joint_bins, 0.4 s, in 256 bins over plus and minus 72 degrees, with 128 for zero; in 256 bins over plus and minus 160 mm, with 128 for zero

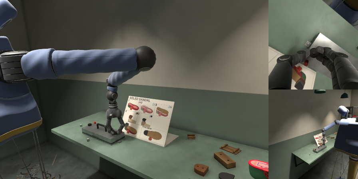R joints 91 49 -113 120 -70 -11 44, 604 -269 74, -1 0 -100, -43 90 0, 18, tips 0 -21 176, 15 19 177, -15 20 178. Torso joints 809. Base. Camera -291 -1168 620, 77 61 -20, 60 -79 -8

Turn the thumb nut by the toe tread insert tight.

126 129 131 129 125 127 203 6 128 128 128 128 130 129 128 129 128 124 128 128 128
